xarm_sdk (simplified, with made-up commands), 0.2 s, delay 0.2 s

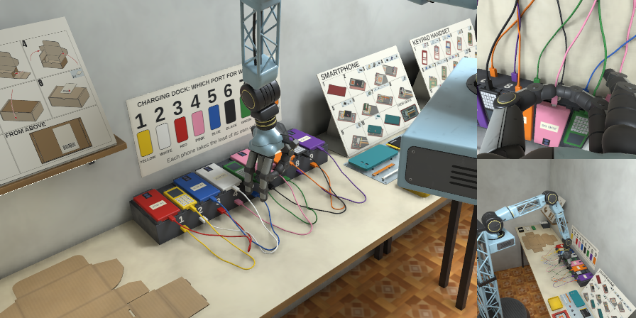R 660 -257 75, -5 -15 -99, 21 96 -16, 0, tips 0 -12 159, 30 94 176, 0 7 161, -30 94 176. Base. Camera 17 808 822, 52 -71 -48, -83 -55 -8
arm.set_servo_cartesian([659.6, -256.8, 75.0, -170.7, -1.1, 167.4])
arm.set_gripper_position(0)
arm.move_thumb(0.0, -11.6, 158.8)
arm.move_index(30.3, 93.8, 176.4)
arm.move_middle(0.0, 6.8, 161.1)
arm.move_ring(-30.3, 93.7, 176.3)
base.move(0.0, 0.0, 0.0)

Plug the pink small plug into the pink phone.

arm.set_servo_cartesian([668.6, -259.3, 74.1, -170.6, -1.0, 167.4])
arm.move_thumb(0.0, -1.6, 152.8)
arm.move_index(30.3, 94.6, 176.5)
arm.move_middle(0.0, -9.1, 151.2)
arm.move_ring(-30.3, 93.9, 176.1)
